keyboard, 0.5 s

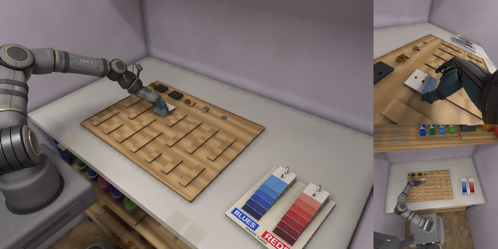R -128 608 895, 29 90 32, 75 -1 -66, 43, tips 12 1 104, 12 77 105, 6 37 62. Base. Camera 651, -2 62 79, 100 4 0

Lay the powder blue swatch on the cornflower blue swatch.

> f15 s1 x1
